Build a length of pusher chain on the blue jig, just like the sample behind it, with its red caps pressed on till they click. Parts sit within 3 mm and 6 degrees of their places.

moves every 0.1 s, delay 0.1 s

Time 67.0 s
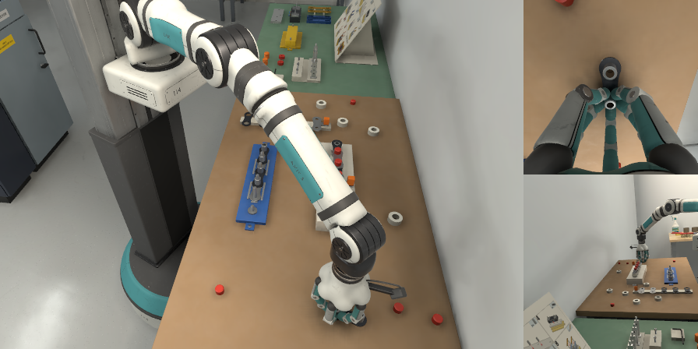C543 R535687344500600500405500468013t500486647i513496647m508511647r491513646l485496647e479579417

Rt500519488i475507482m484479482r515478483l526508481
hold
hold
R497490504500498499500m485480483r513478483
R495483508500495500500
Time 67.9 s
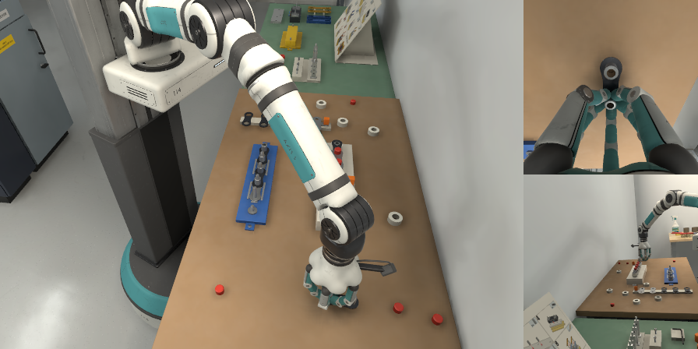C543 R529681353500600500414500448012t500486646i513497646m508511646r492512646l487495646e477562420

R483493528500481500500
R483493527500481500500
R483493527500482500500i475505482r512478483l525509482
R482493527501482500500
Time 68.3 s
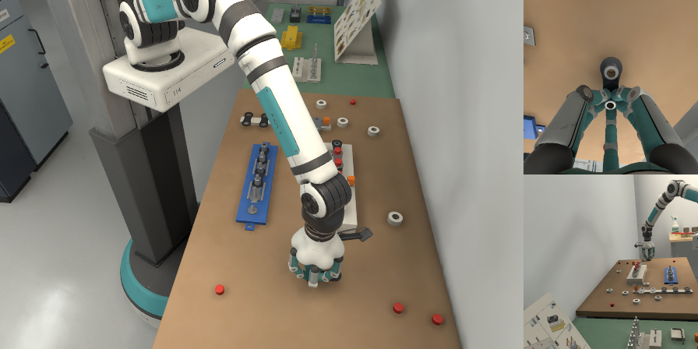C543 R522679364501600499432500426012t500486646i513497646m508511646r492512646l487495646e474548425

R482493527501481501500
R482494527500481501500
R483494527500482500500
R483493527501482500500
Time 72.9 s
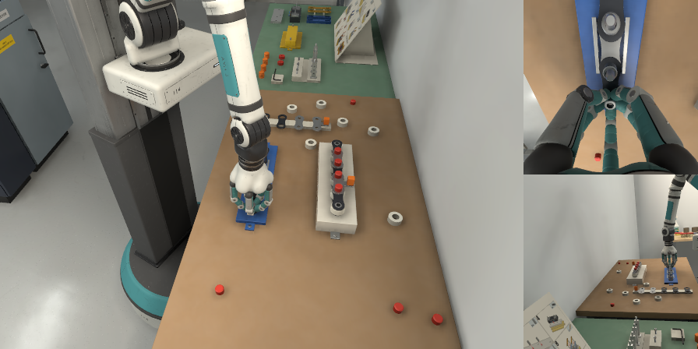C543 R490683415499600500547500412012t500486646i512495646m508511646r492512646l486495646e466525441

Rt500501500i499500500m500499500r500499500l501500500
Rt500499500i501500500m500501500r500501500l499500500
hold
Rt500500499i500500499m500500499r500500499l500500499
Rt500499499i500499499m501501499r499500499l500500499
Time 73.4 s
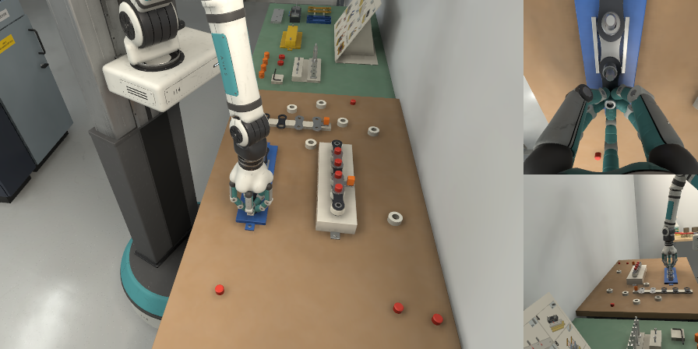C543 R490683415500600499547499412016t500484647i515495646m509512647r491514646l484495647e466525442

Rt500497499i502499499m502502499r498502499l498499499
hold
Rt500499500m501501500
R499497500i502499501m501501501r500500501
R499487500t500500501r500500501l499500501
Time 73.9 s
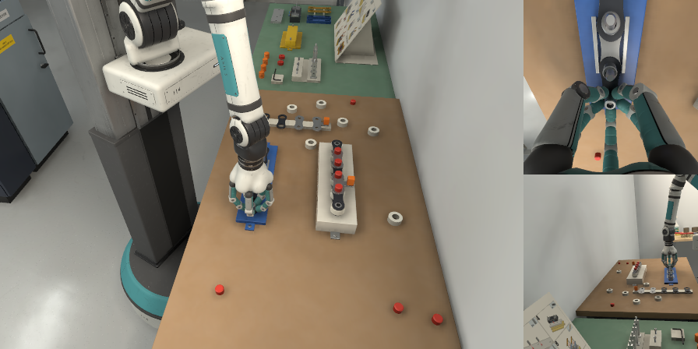C543 R490683415500600499547499412021t500481646i516494646m511514646r489515645l482494646e466524442

R500476500t500497501i504499501m502503501r498502501l497499501
R507472500t500493500i507498500m504506500r496505500l494498500
R517475499t500491500i509497500m505508500r494507500l491498500
R532481497t500490500i510497500m506509500r494508500l490497500
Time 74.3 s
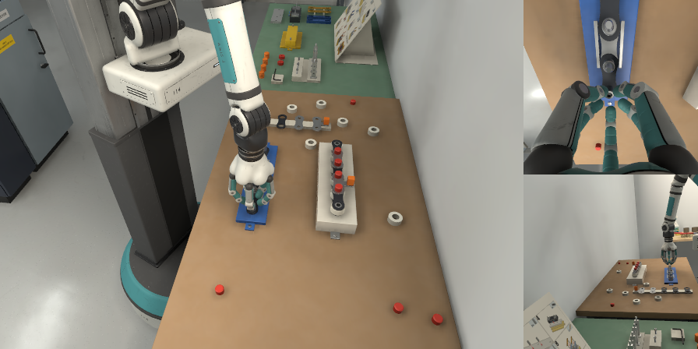C543 R492673415500600499547499412029t500477647i521493646m513518647r487518646l479493646e462518448

R544486496
R550487495
R551487495
R550486496
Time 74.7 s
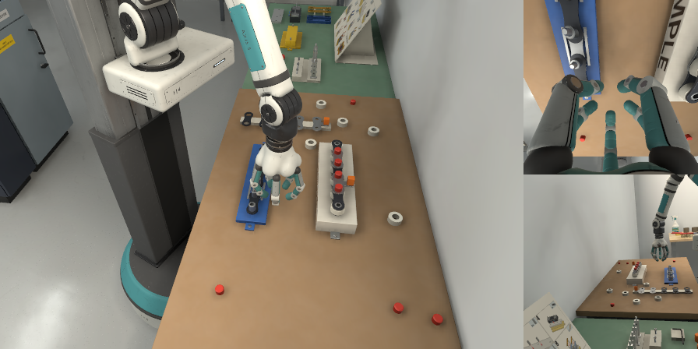C543 R512667413500600499547499412046t500469647i529490646m518525647r482525646l470490646e469521451

R549487496500501499500r500501500
R550490495
R551494495
R552496495
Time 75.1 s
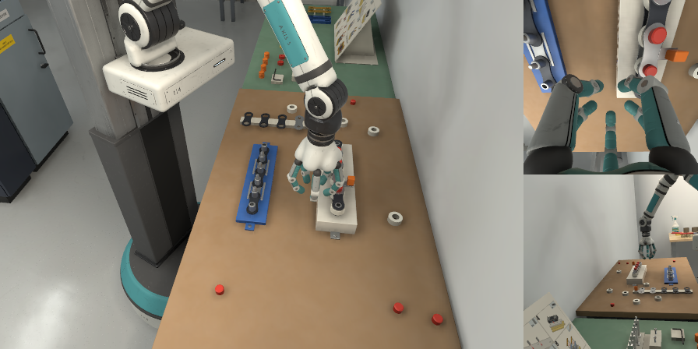C543 R534662411500600499546499411047t500469647i530490646m519525647r482525646l470490647e478527452

R551498495
R551501495
R550505496
R548513496
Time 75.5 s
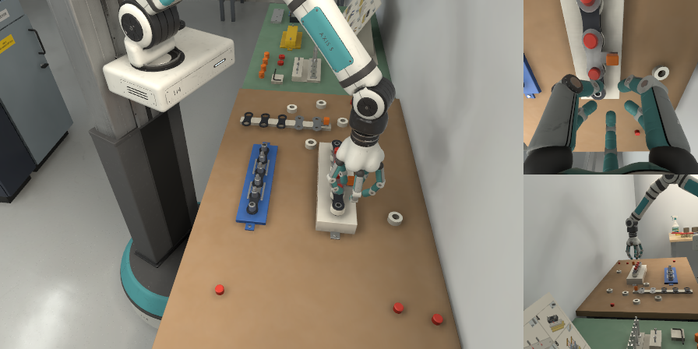C543 R555662410500600499546500411047t500469647i530490646m519525647r482526646l470490647e486535451

R545520495
R541523496
R535523496500501499500
R526518497
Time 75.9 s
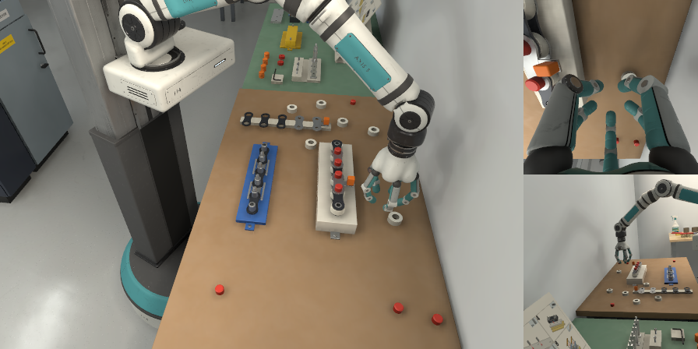C543 R577671408500600500546500411047t500469647i530490646m519525647r482526646l470490647e500559449

R517512498
R507505499
hold
hold
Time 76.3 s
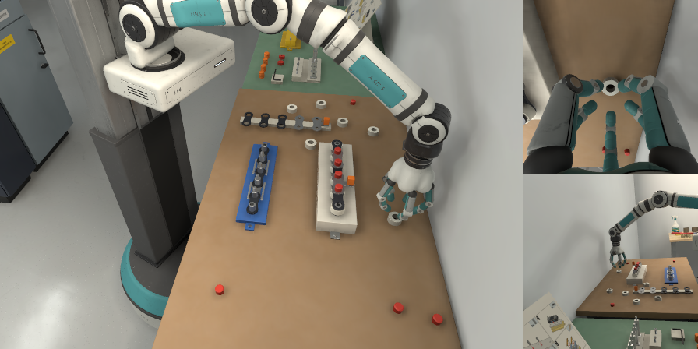C543 R584676408500600500546500411047t500469647i530490646m519525647r482526646l470490647e503566449

hold
R499499500
R499506500
R499518500
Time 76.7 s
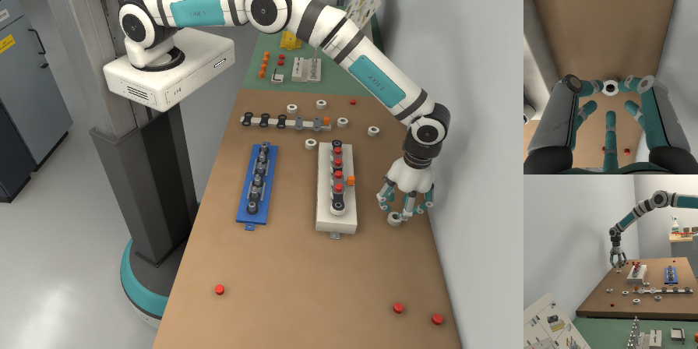C543 R584676408500600499546499411047t500469647i530490646m519525647r482526646l470490647e503567449

R499525500501499500500
R499523500
R499516500500500500500
R498506500
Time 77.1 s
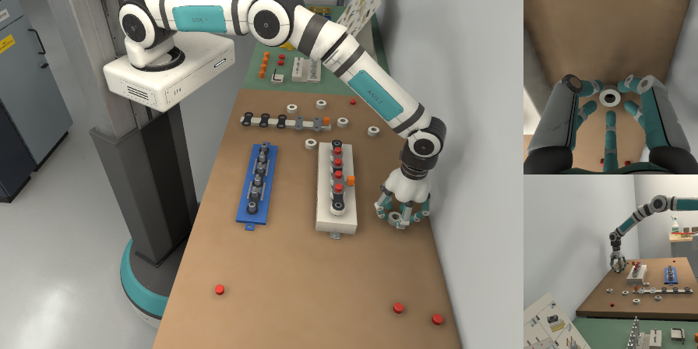C543 R584687408500600500546500411047t500469647i530490646m519525647r482526646l470490647e504575448

hold
hold
Rt500504500i497501500m498497500r502497500l503501500
Rt500505500i496502500m497496500r502496500l505501500
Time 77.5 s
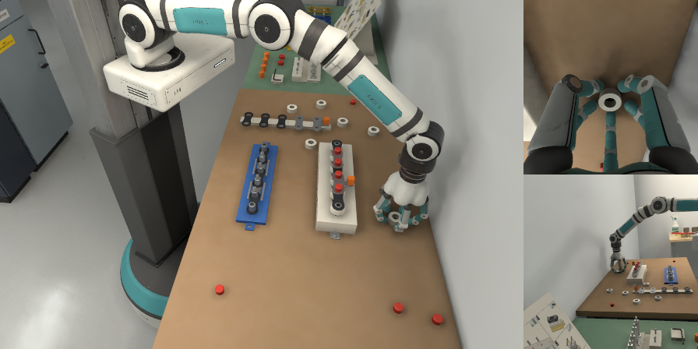C543 R584687408500600500546500411047t500469647i530490646m519525647r482526646l470490647e504575448

R499499500t500505500i496502500m497496500r502496500l505501500
Rt500505500i496502500m497496500r503496500l505502500
Rt500505500i495501500m497496500r503496500l505502500
Rt500505500i495501500m497496500r503496500l505502500
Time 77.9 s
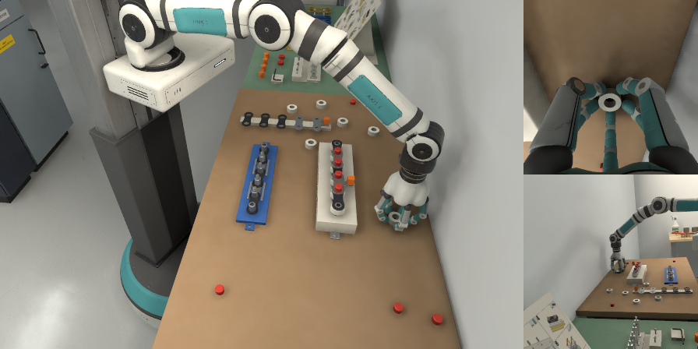C543 R584687408500600500546500411035t500475647i525492647m515521647r485521647l476492647e504575448

Rt500501500i495501500m496495500r501500500l505502500
Rt500504498i496501498m497495498r503496498l505502498
Rt500510495i489504494m492489493r508489494l512504494
Rt500515492i482506489m488484488r512483489l519506488
Rt500515492i481506489m488483488r512483489l519506488
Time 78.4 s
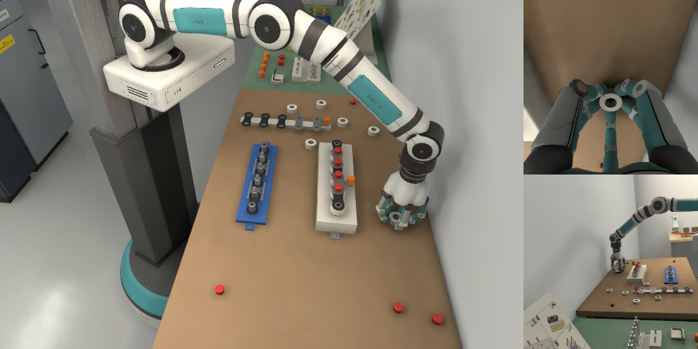C543 R584687408500600500546500411031t500477647i522493646m514519647r486519647l478493647e504575448

Ri482505490m488484489
Rr511484490l518507490
Rt500514493
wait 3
R498499499
hold
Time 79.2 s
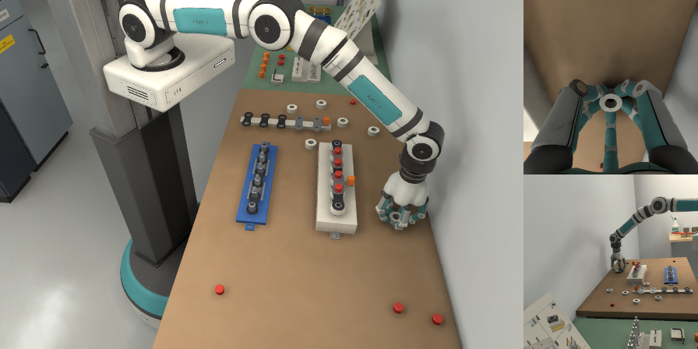C543 R584687408500600500546500411030t500478646i522494646m513518647r486519646l479493646e504575448

hold
hold
R494487501
R488474501
R478465501
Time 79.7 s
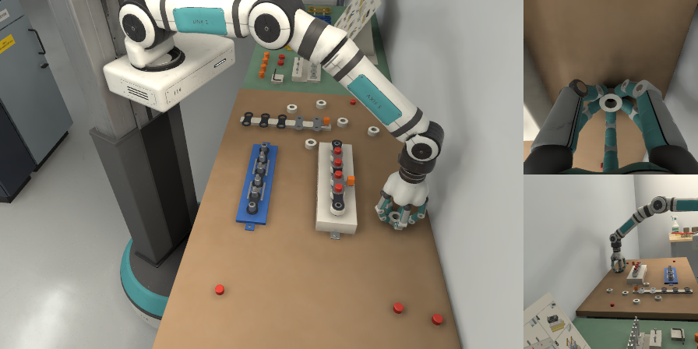C543 R583684408500600500546500411030t500478646i522494646m513518647r486519646l479493646e503568448

R468464503
R462464503
R459467503
R456473503
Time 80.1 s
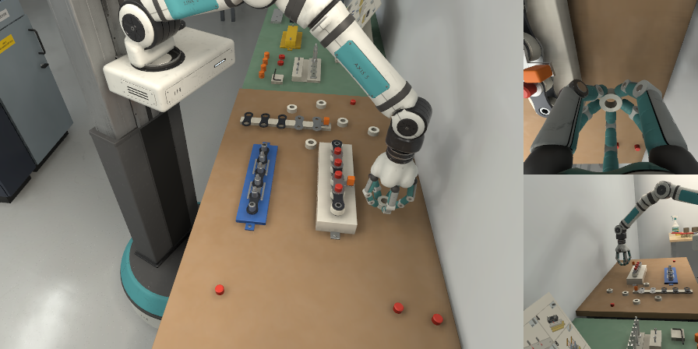C543 R571671409501600500546500411030t500478646i522494646m513518647r486519646l479493646e496551449

R454479504
R451487504
R449494504i482504491r510483490
R448500504
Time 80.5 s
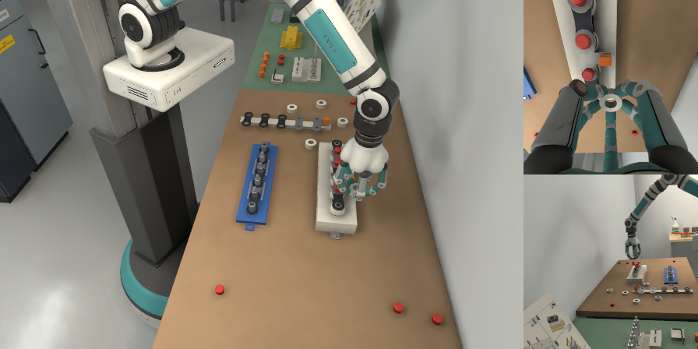C543 R551662410501600500546500411030t500478646i522494646m513518647r486519646l479493646e485533451

R449503504
R449506504
R449508505
R450510505
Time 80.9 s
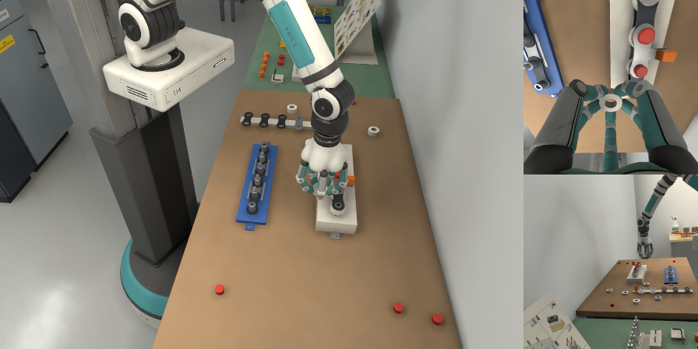C543 R529663411500600500546500411030t500478646i522493646m513518647r486519646l479493646e475524451

R450510504
R450511504
R450511504
R454510504
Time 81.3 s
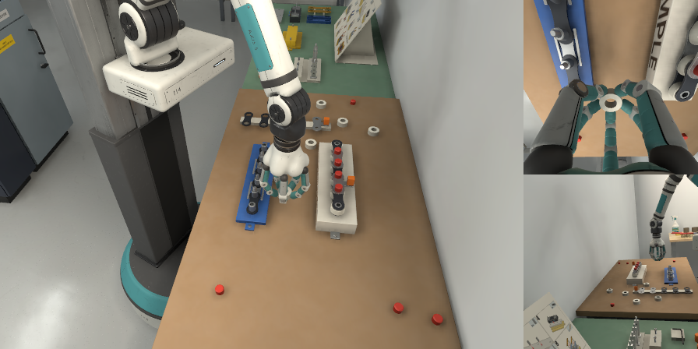C543 R505669413500600500546500411030t500478646i522493646m513518647r486519646l479493646e465519449

R460510504
R472511503
R485512502i482503491l518508490
R494508501
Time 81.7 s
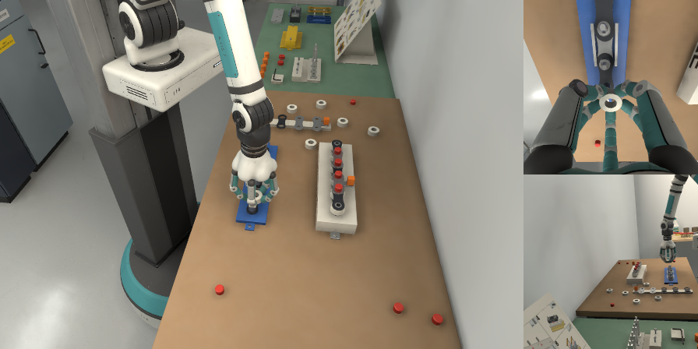C543 R490674414500600500546500411030t500478646i522493646m513518647r486519646l479493646e462519446

hold
hold
hold
R499501500
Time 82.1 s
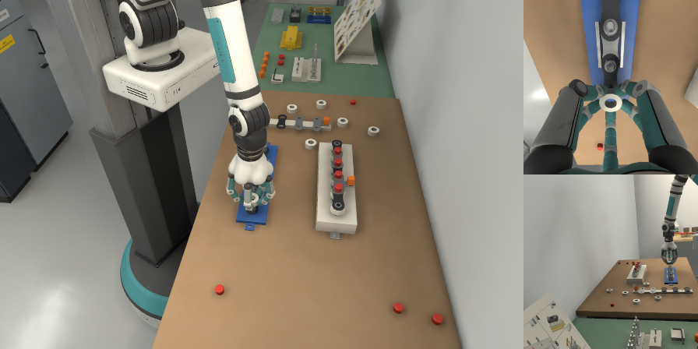C543 R490675415500600500546500411030t500478646i522493646m513518647r486519646l478493646e462520446

R499503500499501500500
R499505500
R499505501500500500500
R499505500
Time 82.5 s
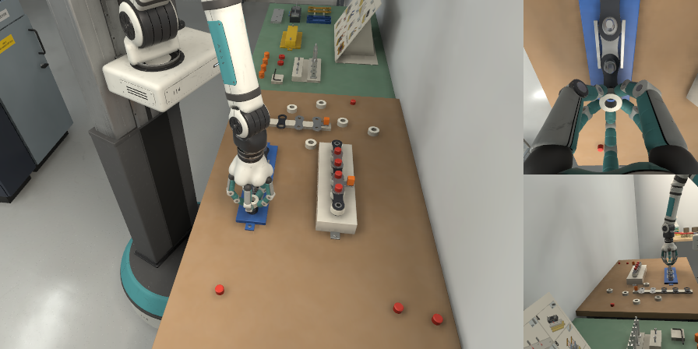C543 R490677415500600499545500411030t500478646i522493646m513518647r486519646l478493646e463520445

R499505500
R499505500
R499505500
R499505500
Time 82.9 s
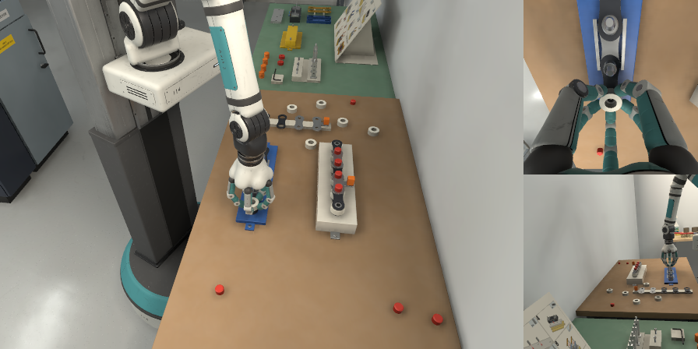C543 R490680414500600500546500411030t500478646i522493646m513518647r486519646l478493646e465523443

R499505501
R499504501
R499502500
hold
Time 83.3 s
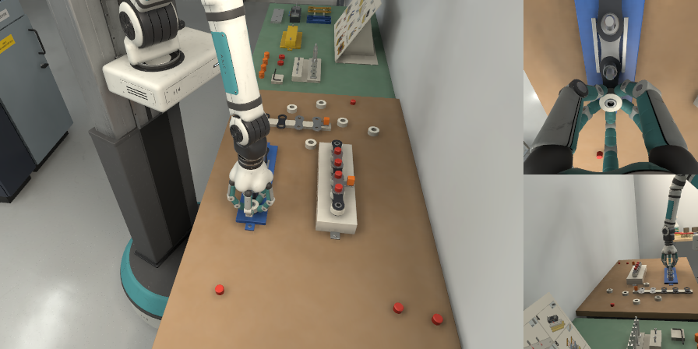C543 R490682415500600500546500411030t500478646i522493646m513518647r486519646l478493646e466524442

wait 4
R499500501
hold
hold
hold
Rt500507497i491502496m494491495r505491495l510504495
Rt500499500i499500500m500499500r500499500l501500500
R500499500i501500500m500501500r500501500l499500500
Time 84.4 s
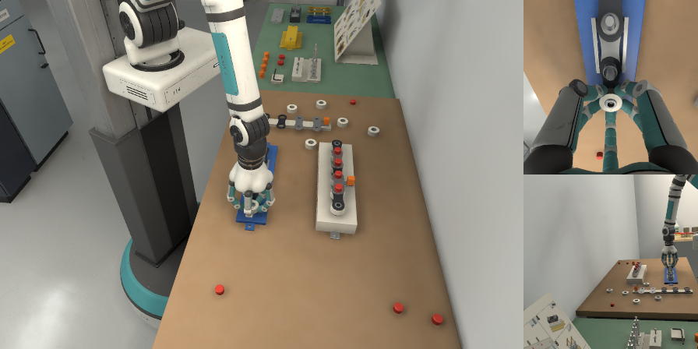C543 R490682415500600500546500411030t500477647i522493646m513518647r486519646l478493646e466524442

Rm500501500r500501500
Rt500500499i500500499r500500499l500500499
Rt500499499i501499499m500501499r499500499l499500499
Rt500496500i504498500m502503500r497503500l496499500
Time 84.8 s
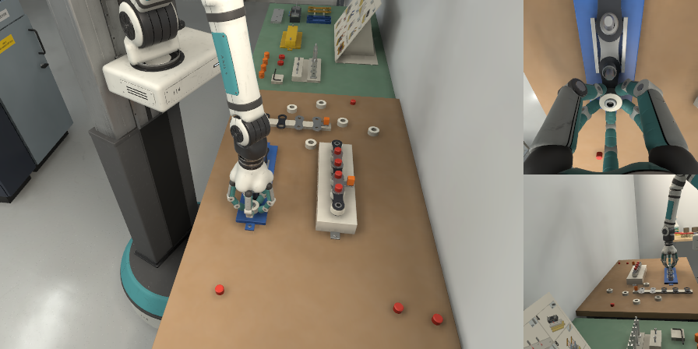C543 R490682415500600500546500411034t500476647i524493646m515520647r485521647l476492647e466524442

Rt500496500i504498500m503504499r497504500l496499500
Ri502499500m502503500r499502500
R499497500m501501500
R499486500
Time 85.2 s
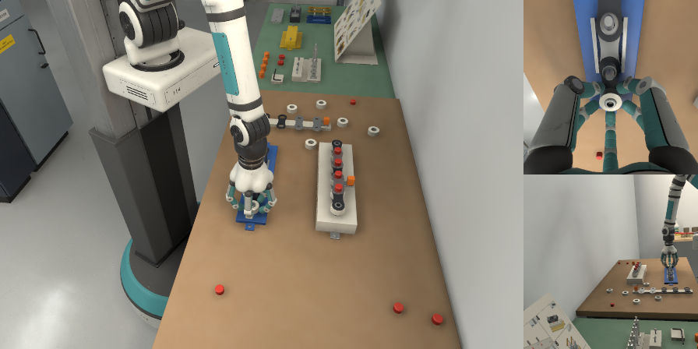C543 R490682415500600500546500411042t500471646i527491646m517523646r483524646l473491646e466524442

R499474501t500498500i502499500m502502500r499502500l498499500
R504470505t500497500i503499500
R511474510
R522483520l499500500
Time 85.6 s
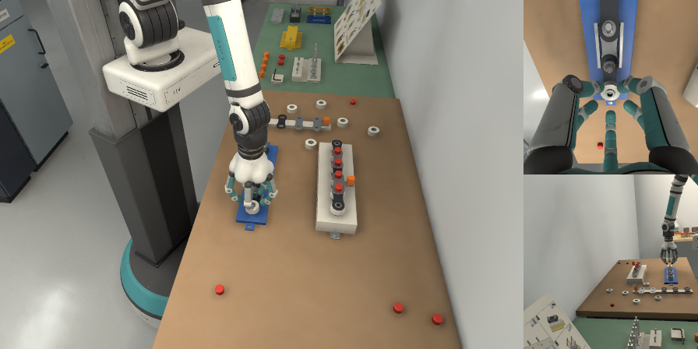C543 R491672416500600499546499411046t500469646i529490646m518525647r482525646l471490646e461517450

R533490529
R539492533501500500500
R540492535
R540492535
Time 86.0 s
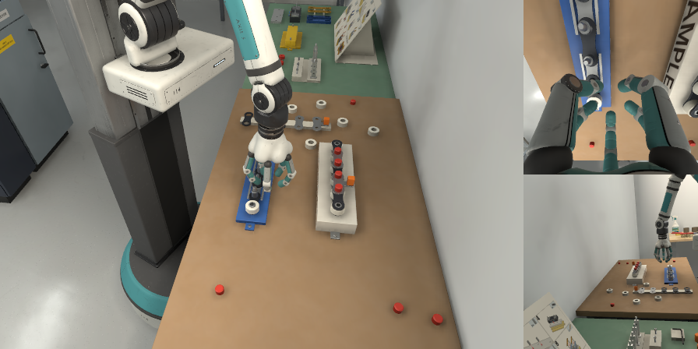C543 R504668427499600500546500411047t500468646i530490646m519525647r482525646l470490646e465516457

R541492535
R541493535
R540493535
R540493534
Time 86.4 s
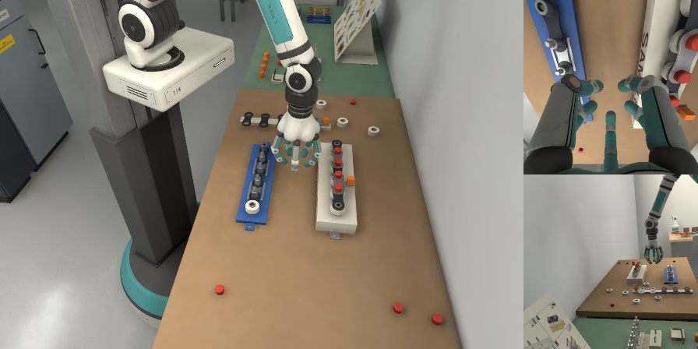C543 R522665442499600500546500411047t500468646i530490646m519525647r482525646l470490646e472516466

R540493534
R540495534
R540497535
R540499535
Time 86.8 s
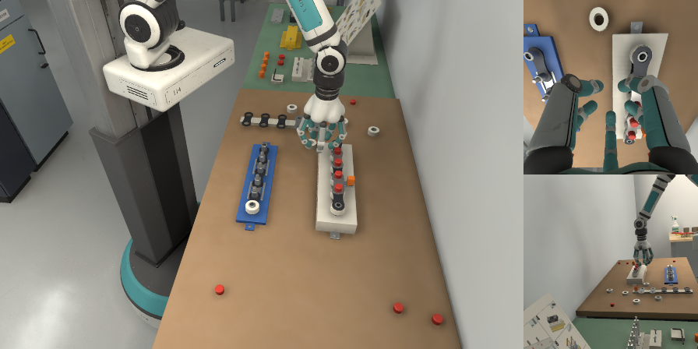C543 R540662458499600500546500411047t500468646i530490646m519525647r482525646l470490646e479519474

R540501534
R540505534
R539510534
R539513533
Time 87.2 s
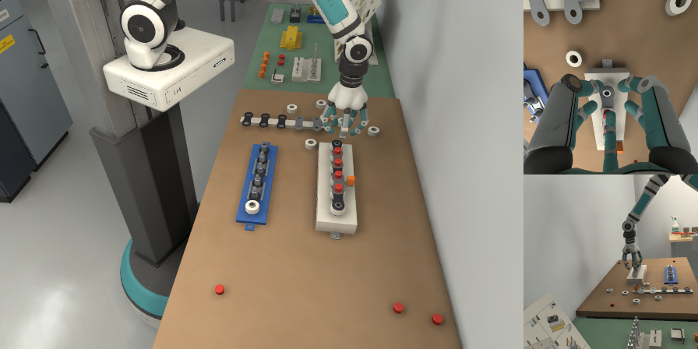C543 R560664476499600500546500411047t500468646i530490646m519525647r482525646l470490646e491529483

R539515533
R538515533
R537514533
R536513531
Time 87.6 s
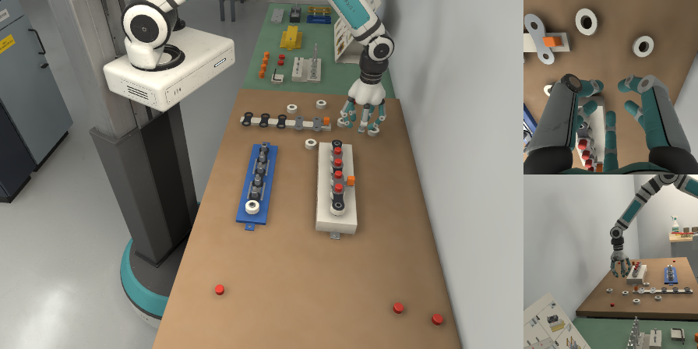C543 R577671491499600500546500411047t500468646i530490646m519525647r482525646l470490646e502543490

R532512528
R524509521
R516506514
R507502507
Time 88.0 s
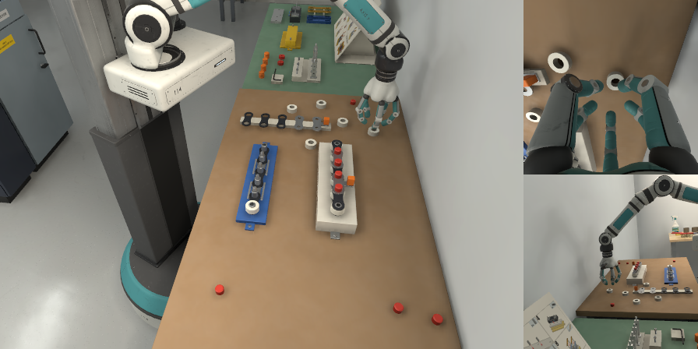C543 R590676502499600500546500411047t500468646i530490646m519525647r482525646l470490646e507555495

hold
hold
hold
hold
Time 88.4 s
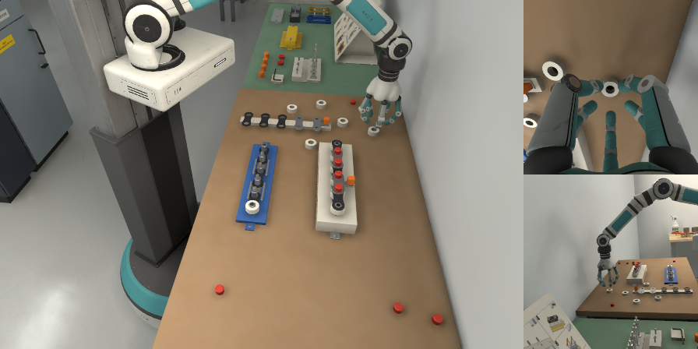C543 R591677503500600500546500411047t500468646i530490646m519525647r482525646l470490646e508555495

hold
R499498499
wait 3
R498512499
R498524499500499500500
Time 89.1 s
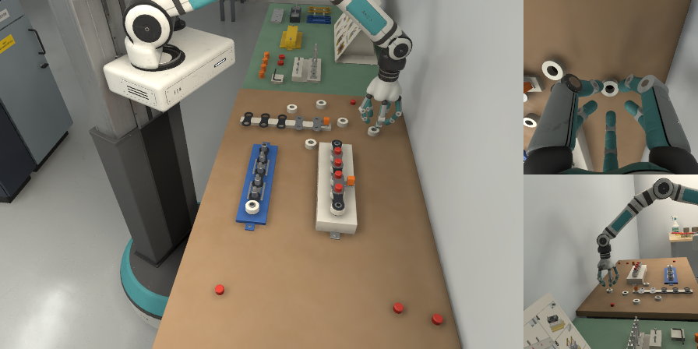C543 R591677503500600500546500411047t500468646i530490646m519525647r482525646l470490646e508555495

R498526499
R498519500
R497510500
R498503500
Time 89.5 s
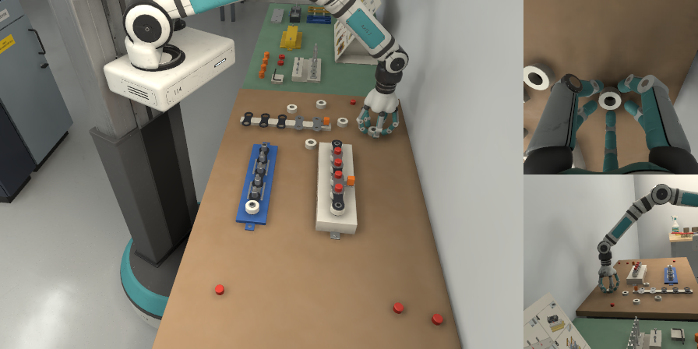C543 R591687503499600500546500411047t500468646i530490646m519525647r482525646l470490646e510562495

hold
Rt500501500m499499500r500499500l501500500
Rt500504500i496501500m497496500r502497500l504501500
Rt500504500
Rt500504500i496502500m497496500r503497500l504502500
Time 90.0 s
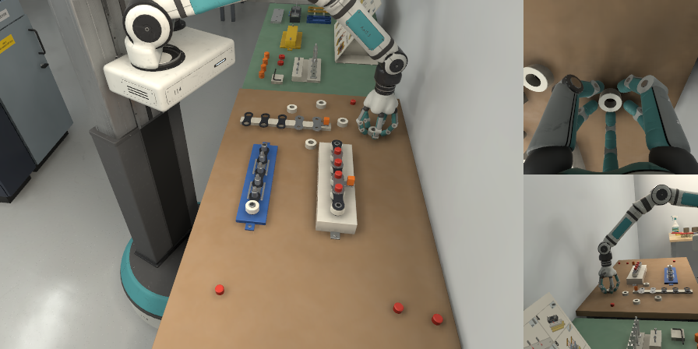C543 R591688503500600500546500411043t500471646i528490646m517523647r483524646l472491647e510562495

Rt500504500i496502500m497496500r503497500l504502500
Rt500504500i496502500m497496500r503496500l504502500
Rt500504500i496501500m497496500r502496500l505501500
Rt500500501i496501500m499500500r502496500l502500500
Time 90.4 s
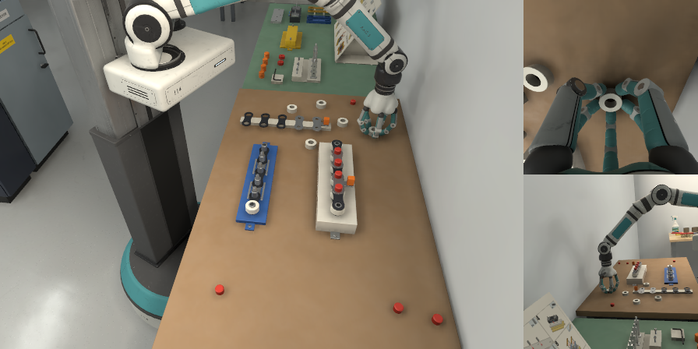C543 R591688503500600500546500411034t500475647i524492646m514520647r485521647l476493647e510562495

Rt500501500i499500500m499498499r501499499
Rt500506497i493502497m494492496r505493496l509503496
Rt500512494i486505492m490486491r509487492l516506491
Rt500515492i481506489m487483488r512484489l520507488
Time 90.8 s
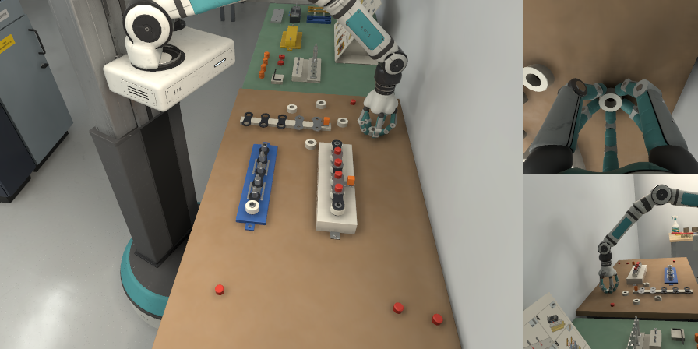C543 R591688503499600500546500411031t500476646i522493646m514518647r486519646l478493647e510562495

Rt500514493l519507489
Rm488484489r511485490
hold
Rr511485491
hold
R498497499
R494489496
R488480492499499500500
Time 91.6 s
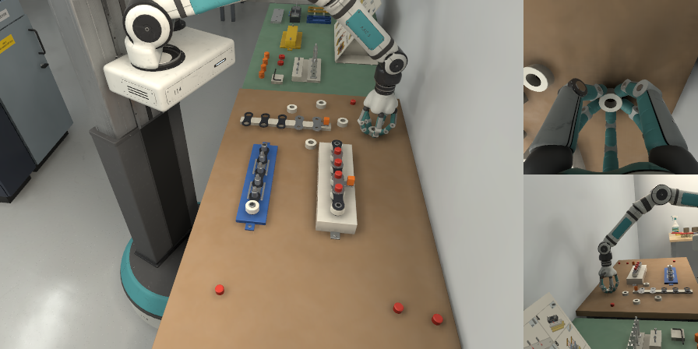C543 R591687502500600500546500411030t500477646i522493646m513518646r487519646l478493646e510562495

R478475484499497500500
R467476477500496500500
R462477472500496500500
R460477472500496500500
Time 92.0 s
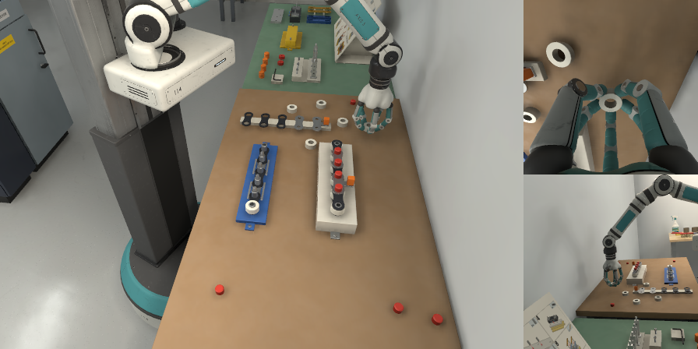C543 R582678496500600499550500413030t500477646i522493646m513518646r487519646l478493646e505548492

R460477472500496500500
R460478472500495501500
R460481471500495501500
R459485470500495501500i482504491m488484490l518507490
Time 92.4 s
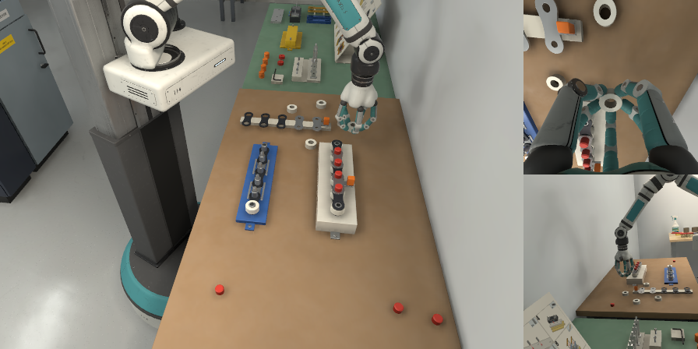C543 R565669483500600500555500417030t500477646i522493646m513518646r487519646l478493646e494532485

R458490469500495501500
R457493469500496500500
R457496469499495500500
R457499469499495501500
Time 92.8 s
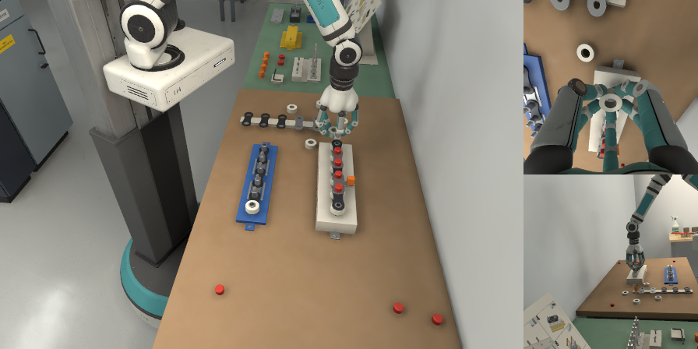C543 R548664470500600500561500421030t500477646i522493646m513518646r487519646l478493646e484522479

R457501469500495501500
R457502469500495500500
R457503469500495500500
R456503469499495501500
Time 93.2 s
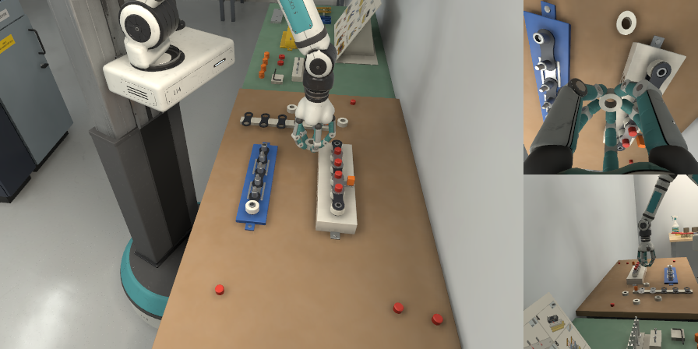C543 R529665456500600500567500426030t500477646i522493646m514518646r487519646l478493646e475517472

R456503469499495501500
R457504469500495500500
R457504469500496500500
R457503469499496501500
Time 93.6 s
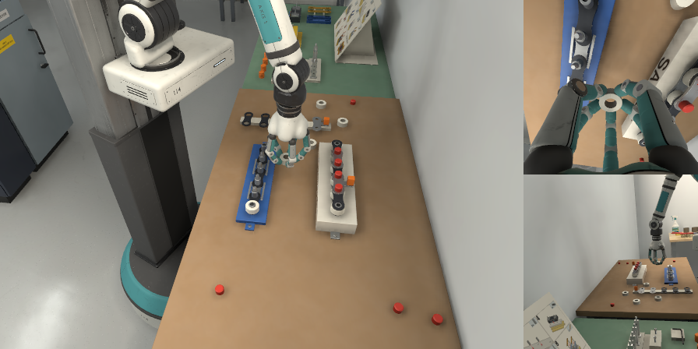C543 R511667442500600500573500432030t500477646i522493646m514518646r487519646l478493646e468514465

R460503472499495501500
R466505475499496500500
R476508482499497500500
R486510491
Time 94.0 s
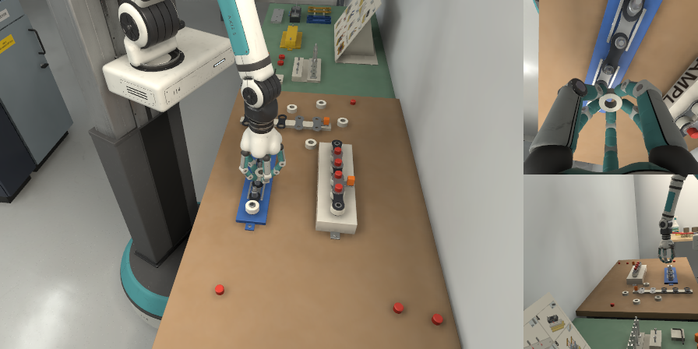C543 R495669429500600500577500436030t500477646i522493646m514518646r487519646l478493646e462514457

R494507497
hold
hold
hold
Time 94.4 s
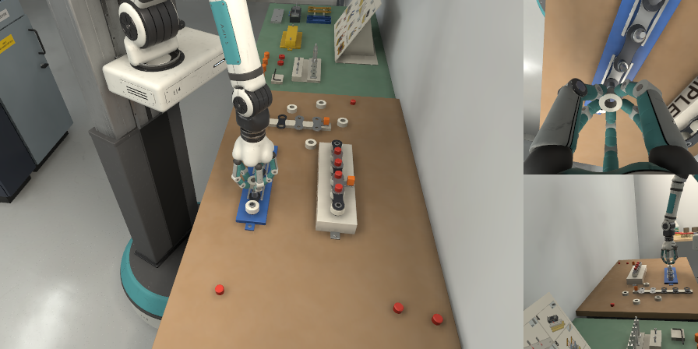C543 R491672427500600499578500437030t500477646i522493646m514518646r487519646l478493646e462515454

R499501500
R499503500501500500500
R498504500
R498505500
